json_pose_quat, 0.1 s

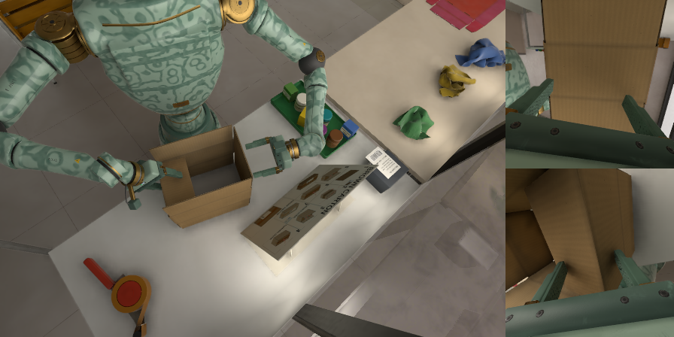R 441 -107 937, 0 54 -84, 0 -84 -54, 76. L 453 173 928, -9 -99 -14, 98 -12 19, 110. Base. Camera 804 7 1765, -35 17 -92, 33 94 5
{"right": {"position": [0.441, -0.107, 0.937], "rotation": [0.283, -0.959, 0.002, 0.000], "gripper": 0.076}, "left": {"position": [0.453, 0.173, 0.928], "rotation": [0.486, 0.604, 0.453, -0.440], "gripper": 0.110}, "base": [0.000, 0.000, 0.000]}

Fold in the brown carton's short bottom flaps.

{"right": {"position": [0.441, -0.107, 0.935], "rotation": [0.283, -0.959, 0.002, -0.001], "gripper": 0.075}, "left": {"position": [0.457, 0.180, 0.945], "rotation": [0.469, 0.666, 0.417, -0.403]}}
